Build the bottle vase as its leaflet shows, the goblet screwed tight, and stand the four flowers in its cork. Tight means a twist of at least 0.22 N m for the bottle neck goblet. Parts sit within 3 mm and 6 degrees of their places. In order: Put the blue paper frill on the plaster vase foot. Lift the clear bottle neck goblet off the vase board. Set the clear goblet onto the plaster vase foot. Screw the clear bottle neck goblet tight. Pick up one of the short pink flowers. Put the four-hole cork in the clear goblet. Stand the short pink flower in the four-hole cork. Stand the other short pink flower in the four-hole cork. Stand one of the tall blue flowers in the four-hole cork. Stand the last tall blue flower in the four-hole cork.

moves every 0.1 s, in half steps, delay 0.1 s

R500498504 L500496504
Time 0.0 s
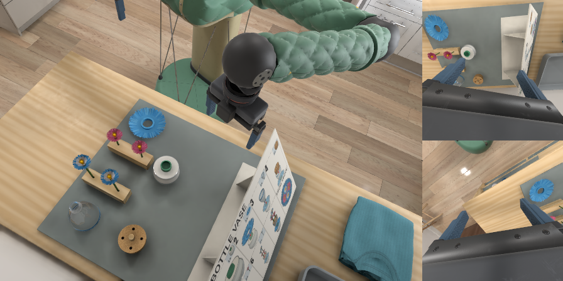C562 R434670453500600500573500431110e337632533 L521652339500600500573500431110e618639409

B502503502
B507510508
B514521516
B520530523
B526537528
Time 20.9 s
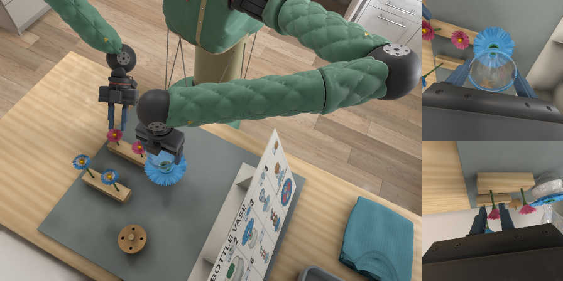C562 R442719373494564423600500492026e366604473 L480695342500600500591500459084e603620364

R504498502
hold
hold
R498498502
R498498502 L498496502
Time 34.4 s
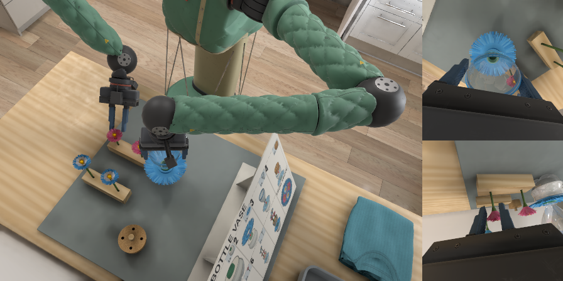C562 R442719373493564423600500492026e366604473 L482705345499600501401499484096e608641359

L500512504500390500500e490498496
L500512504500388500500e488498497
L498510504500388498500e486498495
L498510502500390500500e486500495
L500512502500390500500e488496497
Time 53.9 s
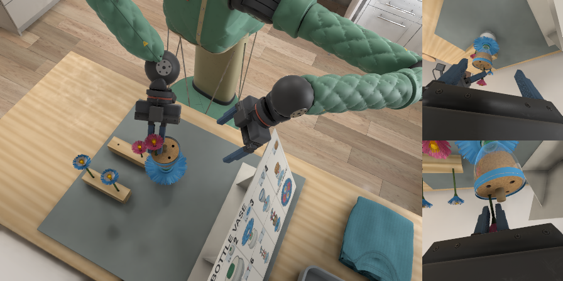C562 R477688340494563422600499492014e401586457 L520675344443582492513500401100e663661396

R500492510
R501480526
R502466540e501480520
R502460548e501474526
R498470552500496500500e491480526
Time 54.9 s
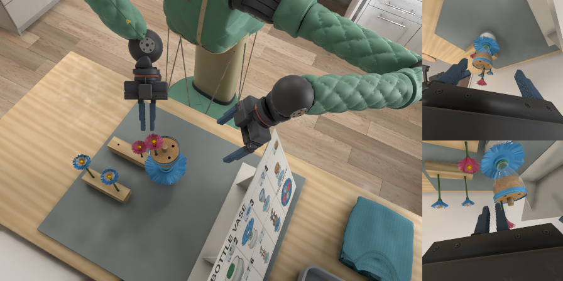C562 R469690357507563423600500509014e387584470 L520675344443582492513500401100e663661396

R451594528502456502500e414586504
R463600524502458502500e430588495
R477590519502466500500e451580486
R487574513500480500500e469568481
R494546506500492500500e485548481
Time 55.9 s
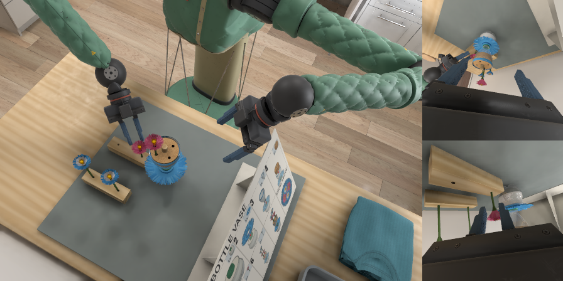C562 R458719363534565432590500544027e362611471 L520675344443582492513500401100e663661396

R513520479
R517526475
R513520477
R511518479
R509514484
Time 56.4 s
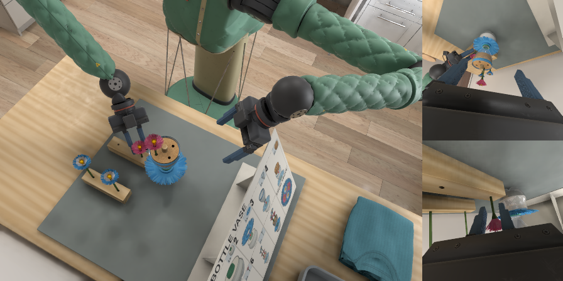C562 R462725357534565432590500544027e365618464 L520675343443582492513500401100e663661396

R506508492
hold
hold
R498498504500498500474
hold
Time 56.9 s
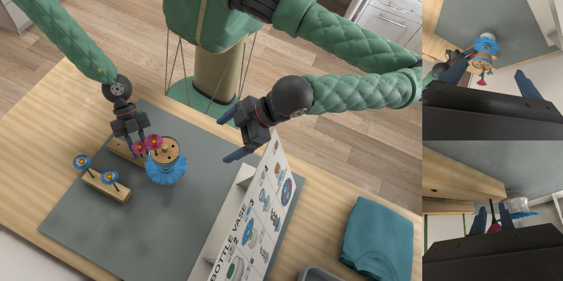C562 R463726355534565432590500545027e365619463 L520675344443582492513500401100e663661396

R500496502
hold
hold
hold
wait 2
R498478502e516482495
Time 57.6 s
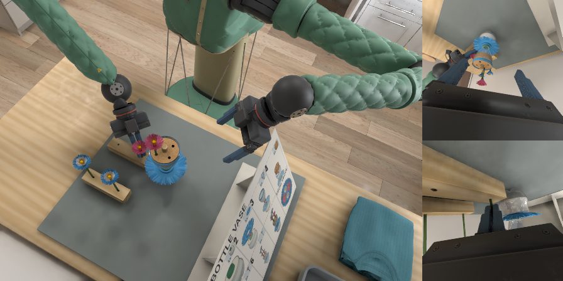C562 R463726355534565432589500545004e366619462 L520675343443582492513500401100e663661396

R498456502e522460503
R500440502e528444509
R500434504e532438511
R500420502498502500500e543422516
R500406502
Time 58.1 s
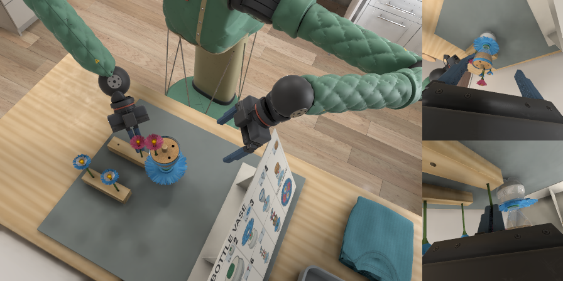C562 R463716355534565432589500545004e369608466 L520675344443582492513500401100e663662396

R500396502500504500500
R502386502500504500500
R506386502500506500500
R506386500500506500500
R510388498500506500500
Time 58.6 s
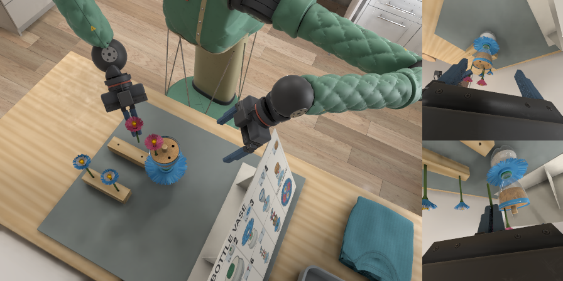C562 R463686355531564430591500541004e390574481 L520675344443582492513500401100e663661396

R512388497500506500500
R520388497500508500500
R528394495500508500500e692410540
R540410492500506500500e683436526
R550432488500506500500e663462509
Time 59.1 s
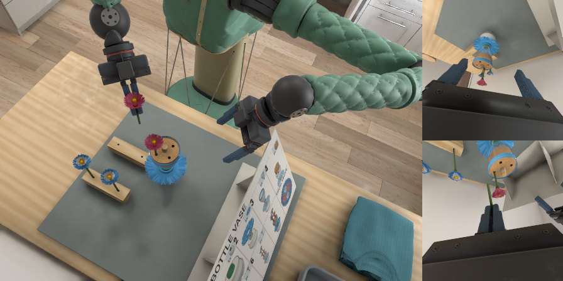C562 R469658353527564428593500536004e432549495 L520675344443582492513500401100e663661396

R561472483498506500500e613490481
R569510481498506500500e558514457
R563552483500504500500e483536429
R546578490500504500500e416558408
R528592495e373580395
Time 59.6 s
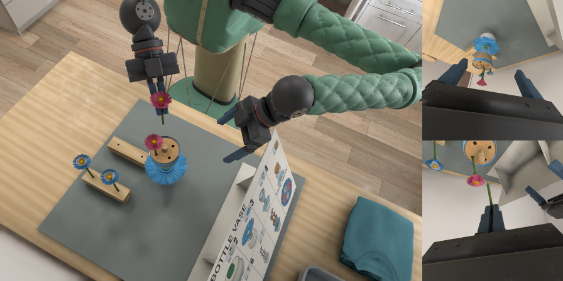C562 R485660348524564427595500531004e437552485 L520675343443582492513500401100e662660395

R514594501500502498500e382590401
R508574504e420576421
R506550506498502500500e455556442
R506522506
R502506506
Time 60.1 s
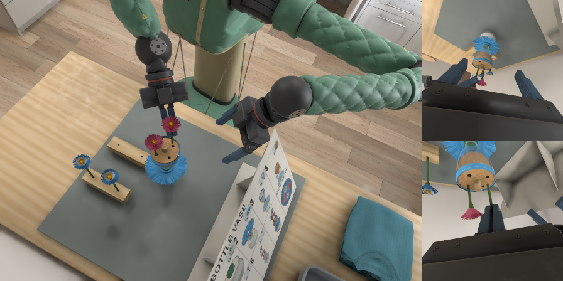C562 R488679347522564426596500529004e416567470 L519675343443582492513500401100e663661396

hold
hold
hold
hold
hold
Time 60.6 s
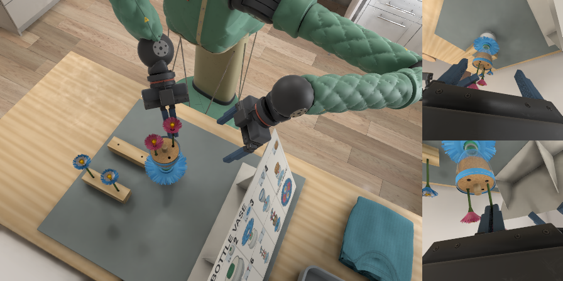C562 R488680348522564426596500529004e416568470 L520675344443582492513500401100e663661396

R500498504
hold
hold
hold
R498500502
R498504502
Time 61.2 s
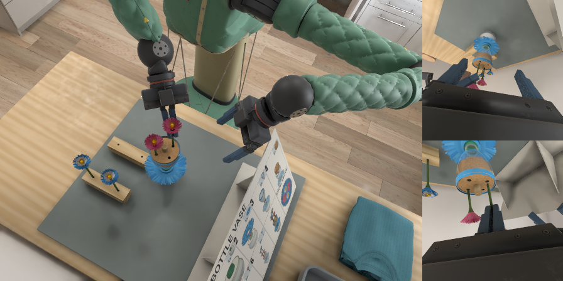C562 R488680348522564426596500529004e415568470 L520675344443582492513500401100e663661396

R498508502502500500500
R498508502
R500508502
R500508504
R498508504
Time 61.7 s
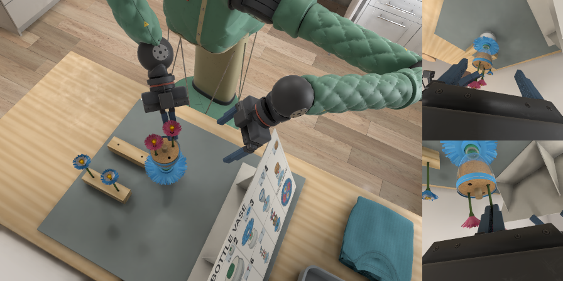C562 R488683347522565427596500529004e415569468 L520675343443582492513500401100e663661396

R498508504
R498508502
R500508502
R500508504
R500508504
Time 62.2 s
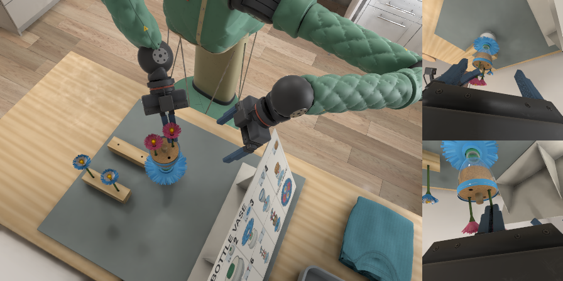C562 R488685347522565427596500529004e412572466 L520675343443582492513500401100e663661396

R500508504
R500508504
R498506504
R498502502
hold
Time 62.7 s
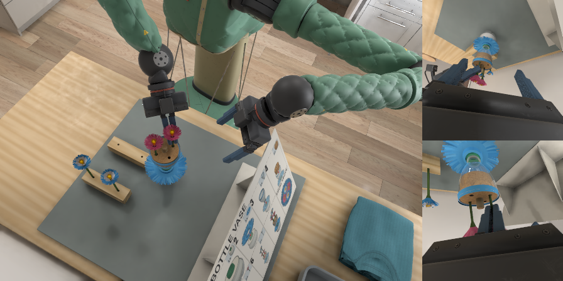C562 R488688347522565427596500529004e410574465 L520675343443582492513500401100e663661396

hold
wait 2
R500496504500500500510
R500496504500500500509
hold
R498498504
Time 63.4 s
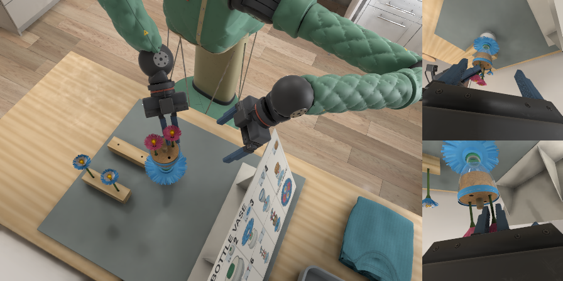C562 R488688347522565427596500529013e411574465 L520675343443582492513500401100e663661396

R496494508
R493480522e510488510
R490466536e509474526
R486458545e508468536
R476464543e501474534
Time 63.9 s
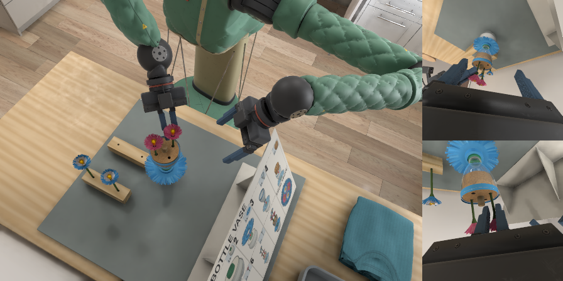C562 R487684352522565427596500529013e410569471 L520675343443582492513500401100e663661396

R449480528500506500500e487486527
R420500510500514500500e475504513
R398520493500528500500e472518495
R385530481500538500513e475526483
R387534475500542502500e483530473
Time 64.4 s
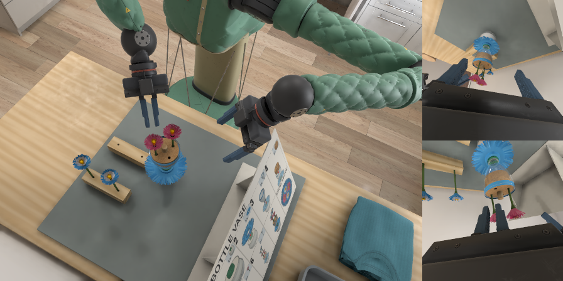C562 R468683355512565425599500515013e401570477 L519675343443582492513500401100e663661396

R389538473498544502500e458552464
R389542473498544500500e422586457
R389550475500542500500e398614454
R397558479500538500500e412616454
R415560482498532502500e428612457
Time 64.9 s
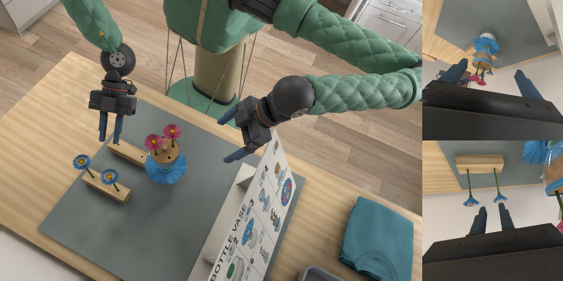C562 R439695347483565426597500477026e381590470 L520675343443582492513500401100e663661396

R450552490498520502500e458584464
R478538497e485552471
R494516502
R498504504
hold
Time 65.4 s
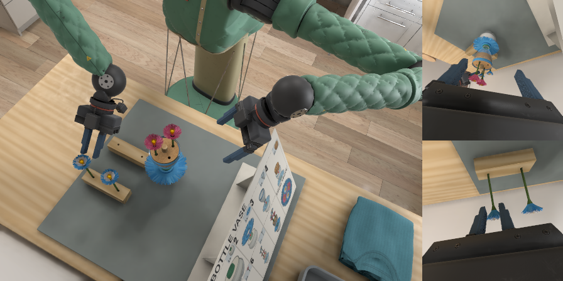C562 R429706345473564428594501466026e374601466 L520675343443582492513500401100e663661396

hold
R492508490
R489518478
R487524473
R489522474
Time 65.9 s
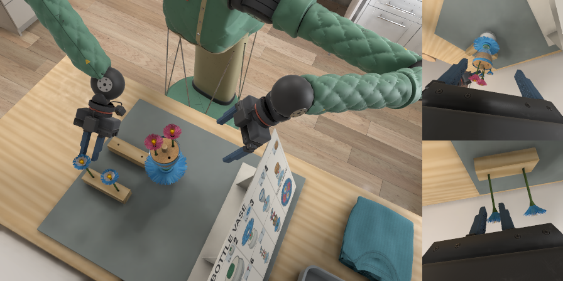C562 R428708342473564428594500466026e374604464 L520675344443582492513500401100e663661396

R491516478
R493514484e499536476
R496508492e497534480
hold
R500498502
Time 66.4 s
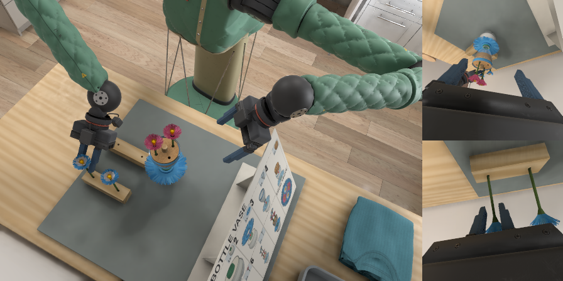C562 R426713336473564428594500466026e373610461 L520675343443582492513500401100e663661396

R500498502500500500474
hold
hold
hold
R498496504
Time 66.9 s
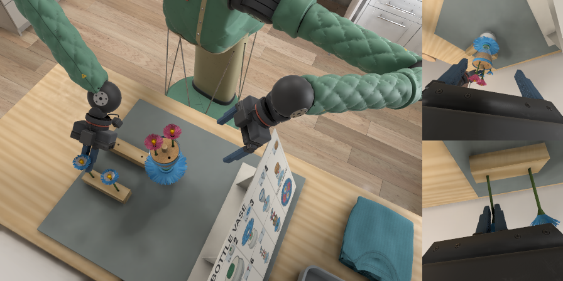C562 R426713336473564428594500466006e373611460 L520675343443582492513500401100e663661396

hold
hold
hold
R498474504
R498452504e512478503
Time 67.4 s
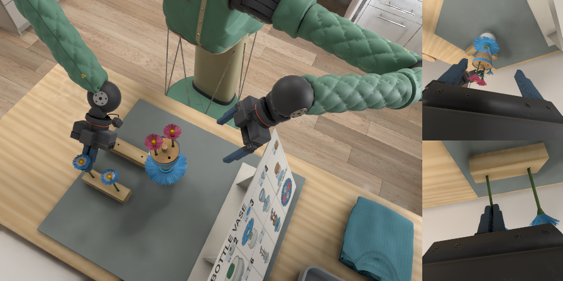C562 R426713336474564428594500466005e372610461 L520675343443582492513500401100e663661396

R498436504e516468507
R498428504e517464511
R500412504500498502500e515456519
R504396504500494500500e513452527
R508384502500488500500e510452536
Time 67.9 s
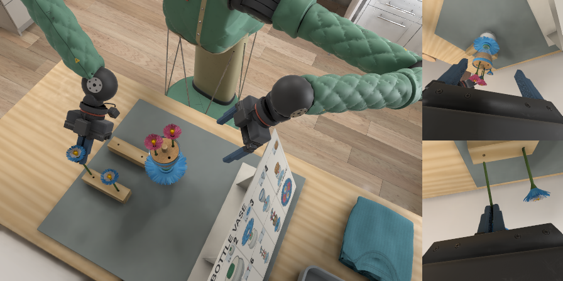C562 R426698336474564428594501466005e374601466 L520675344443582492513500401100e663661396

R512380501500482500500e506454540
R518376503500478500500e506458540
R522382503500476498500e504464536
R528384503500476498500e505472528
R538384502500476500500e507476522
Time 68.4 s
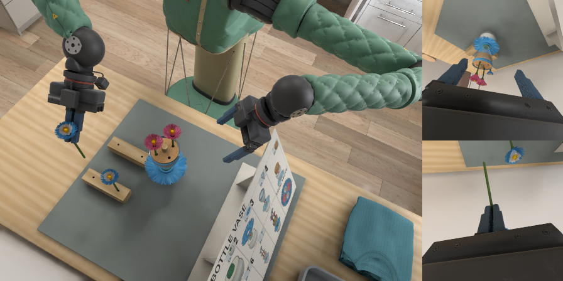C562 R431664336488564424599500484005e375585482 L520675344443582492513500401100e663661396

R546396504500476500500e508484510
R558406505500476500500e508490500
R572420507498478500500e513496487
R582440508498480500500e519500477
R596462508500478500500e525504467
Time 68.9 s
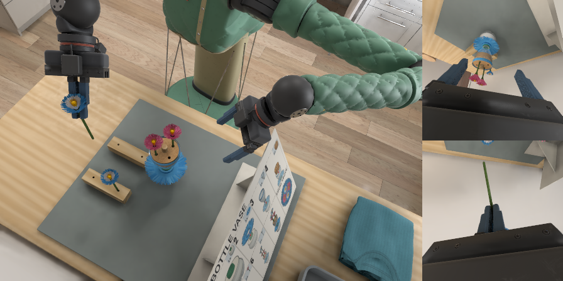C562 R446640337503564423600501505005e378580485 L520675344443582492513500401100e663661396

R609480509500476500500e530506457
R619500511500476498500e534510448
R619512511500478498500e538512444
R609530511500482500500e539514442
R589546510498488500500e540516446
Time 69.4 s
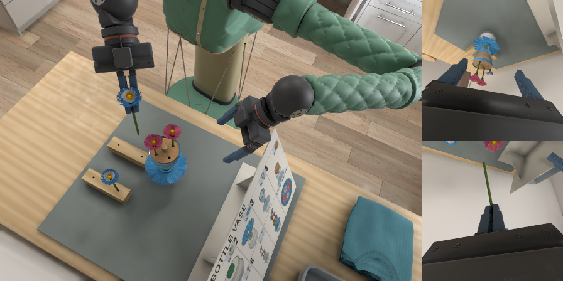C562 R475639338518565426597500524005e387580476 L520675343443582492513500401100e663661396

R558562507498492500500e530520451
R528574505e518524457
R506578506e508528460
R500576506e504532462
R498562504e504530464
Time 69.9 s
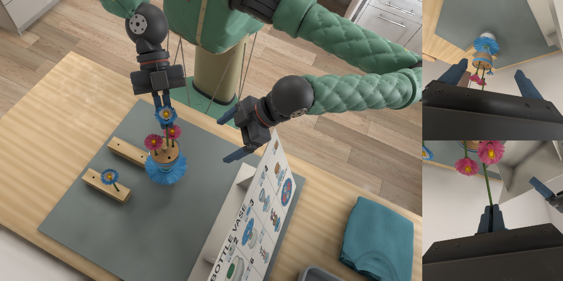C562 R486658339522564426596501529005e391584468 L520675343443582492513500401100e663661396

R500550504e505528468
R500526504e503520476
Re503514484
hold
hold
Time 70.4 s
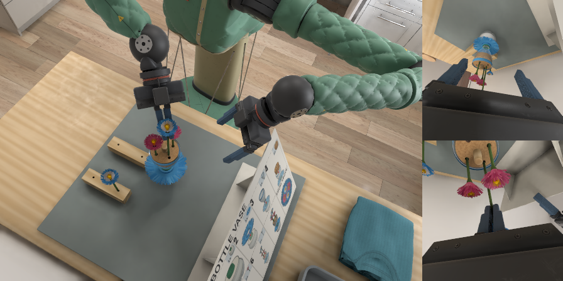C562 R486667339522564426596501529005e390587465 L520675343443582492513500401100e663661396

hold
hold
R500500500500500498500
R500504496498500496500
R500508498
R498508500
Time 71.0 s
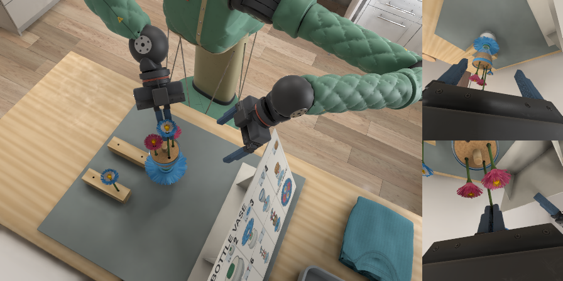C562 R486668338523563426596499529005e389588464 L520675344443582492513500401100e663661396

R500506504498500500500
R500506504
R500508504
R498508504
R498510504e509508486
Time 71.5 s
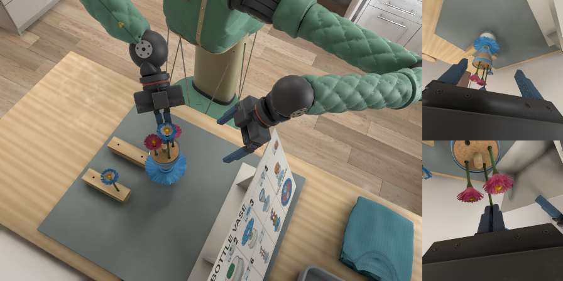C562 R486671338523563426596500529005e389590463 L520675344443582492513500401100e663661396

R498508504e509508486
R500508504
R500508504
hold
R498500504
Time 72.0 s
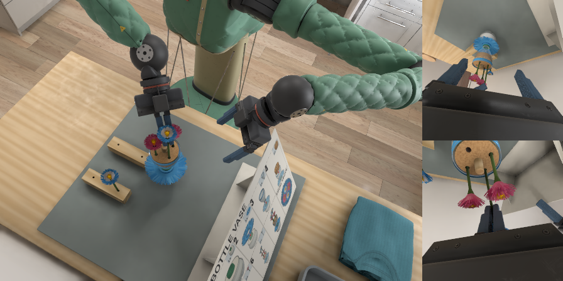C562 R486673338523563426596500529005e389591462 L520675344443582492513500401100e663661396

hold
hold
R500496502
hold
R500498504500500500510
R500498504500500500508
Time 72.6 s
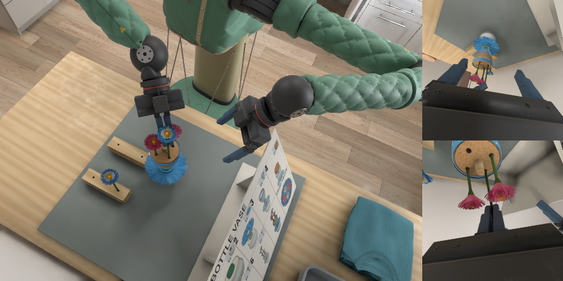C562 R486674338523563426596500529005e389591462 L520675343443582492513500401100e663661396

hold
hold
R498492508
R493480522
R488468537
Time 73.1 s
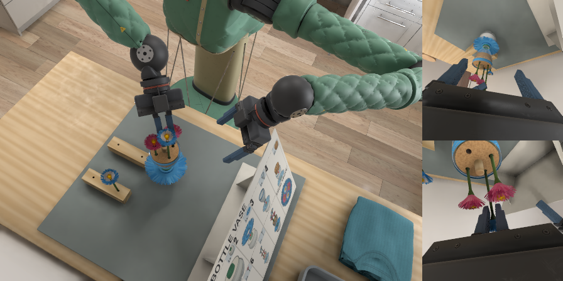C562 R486672340523563426596500529013e388591463 L520675343443582492513500401100e663661396

R486462547
R480462545e489478530
R457464528500502500500e485482533
R434472507500506500500e477494529
R409484482502512500500e475508517
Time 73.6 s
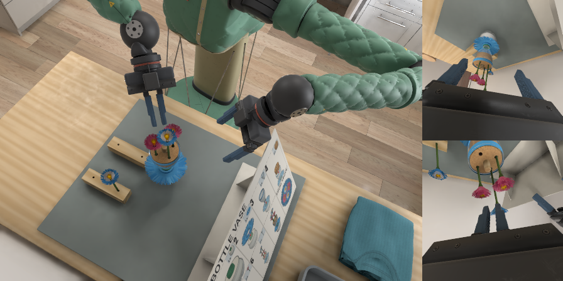C562 R477664347521563425596500527013e382585475 L520675344443582492513500401100e663661396

R398498464502516500513e478516503
R404518460502518500500e481526489
R418540464500518502500e487536475
R435566473500518502500e490546462
R447588478500520500500e490558452
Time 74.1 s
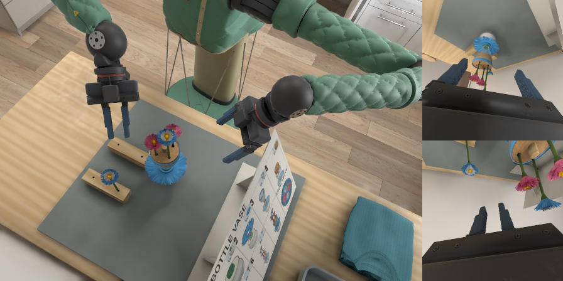C562 R454672337510564424599500512026e376591474 L520675343443582492513500401100e663661396

R463600488500520500500e492566444
R474606493500520500500e493570442
R482608499500518502500e495574440
R490598500500512502500e498572446
R496574502500508500500e500558458
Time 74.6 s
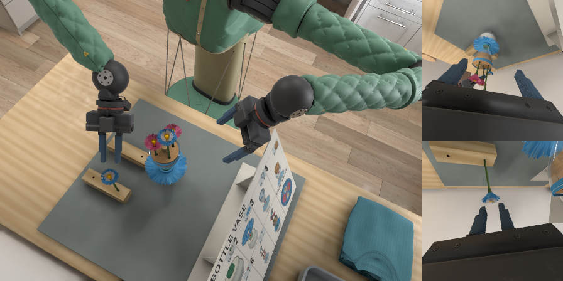C562 R447699335497564423600500497026e373607463 L520675343443582492513500401100e663661396

R498548504
R498520504
hold
hold
hold
hold
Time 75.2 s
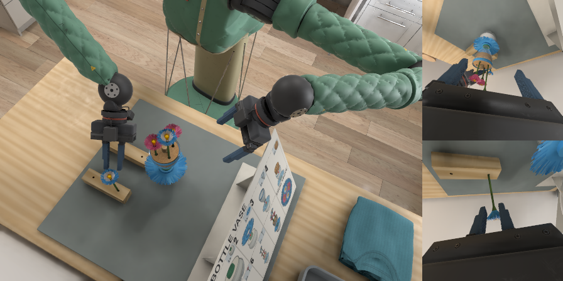C562 R447706335496564424600500495026e372612460 L520675344443582492513500401100e663661396

hold
R500496502
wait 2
R500506490
R499518478
R499526472
R499522476
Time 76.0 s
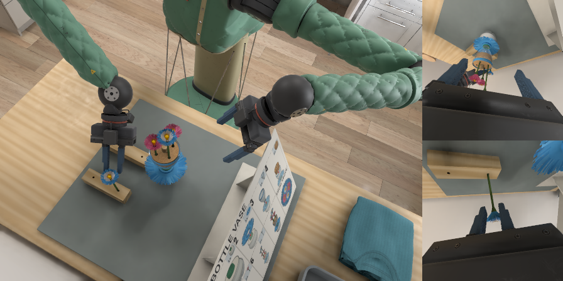C562 R447708332496564424600500495026e373614458 L520675344443582492513500401100e663661396

R497518478e517524471
R497514484e517518475
R500506492
hold
R500496502
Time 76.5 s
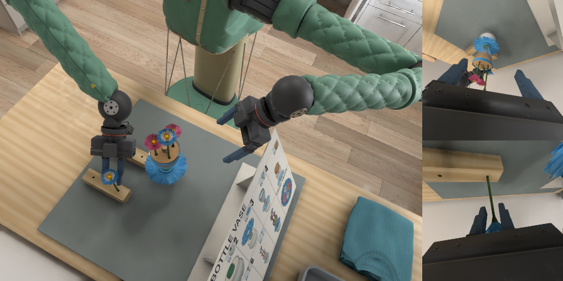C562 R447713326496564424600500495026e375618454 L520675343443582492513500401100e663661396

R498498502500500500474
hold
hold
R500496504
hold
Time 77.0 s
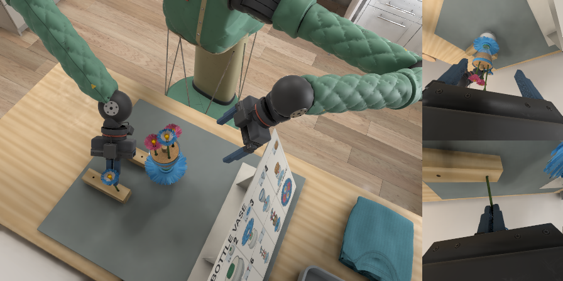C562 R447713326496565424600500495005e375618454 L520675343443582492513500401100e663661396

hold
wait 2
R498474502
R498452502
R500436504e518462507
R500430506e520458509
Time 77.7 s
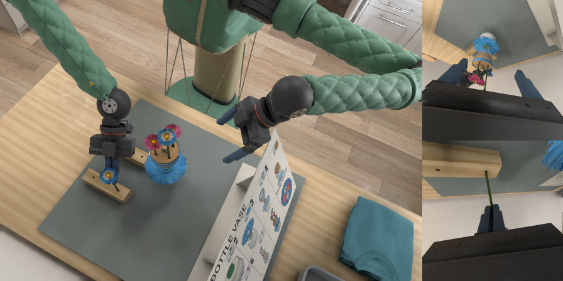C562 R447707326497564424600500495005e376613456 L520675343443582492513500401100e663661396

R500414504500498502500e521448515
R502398504e521444521
R506384506500494500500e521440527
R508380510500492500500e519442529
R513380511500492500500e517448529
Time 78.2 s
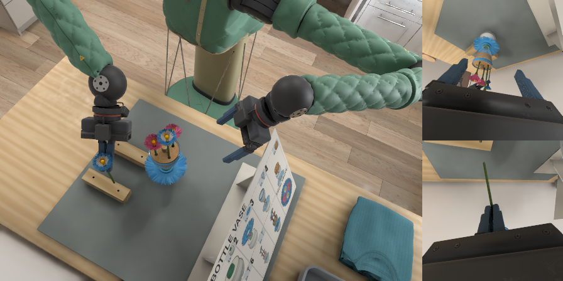C562 R448683327498564424600501498005e379596465 L520675343443582492513500401100e663661396

R517382515500492498500e515454527
R523386521500492500500e513460527
R531390527500492500500e513464525
R544406536500492500500e515470519
R556420544500492500500e517472515
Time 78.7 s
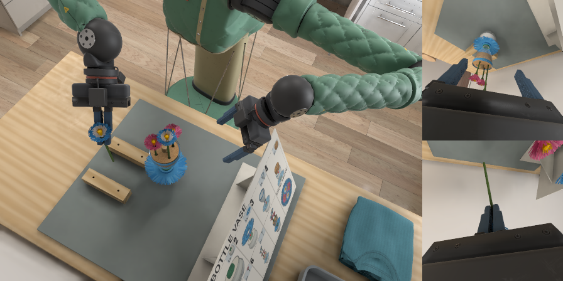C562 R454654331504564424600500505005e382583476 L520675344443582492513500401100e663661396

R568448555500492500500e521474511
R579472565500492500500e526476507
R585494568498494500500e530478501
R579510565500496500500e530484491
R554534546e523498479
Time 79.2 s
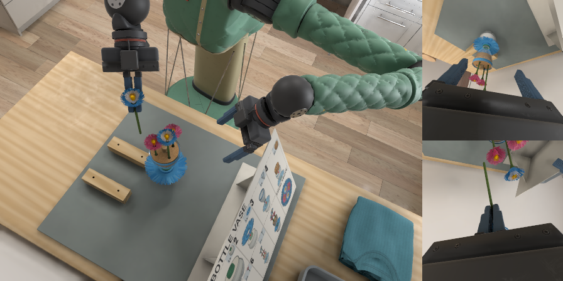C562 R473645346508564424599501511005e389575481 L520675344443582492513500401100e663661396

R527554523e513514469
R506570510e502528460
R500574506e498532458
R498566504e498532460
R502550504e500530464
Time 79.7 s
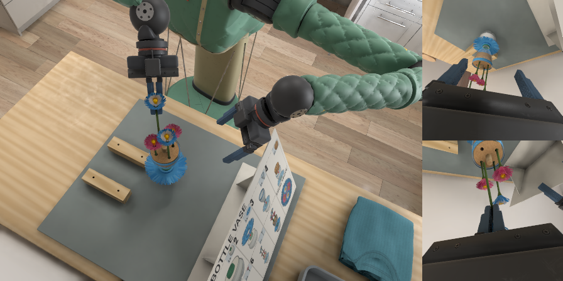C562 R479659350509565424599501512005e389578476 L519675343443582492513500401100e663661396

R502524504e503520474
R500508504e503512484
Re503508488
hold
hold
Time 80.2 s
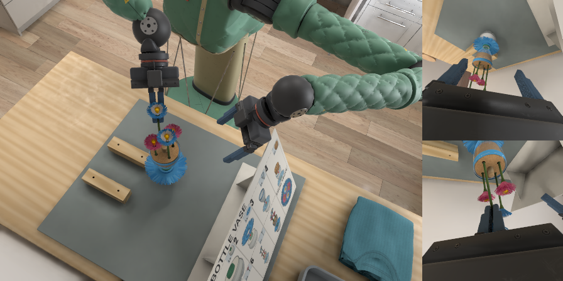C562 R479667351509565424599501512005e389581473 L520675344443582492513500401100e663661396

hold
R500498502498500500500
R498500500496500498500
R498504498
R498506498498500498500
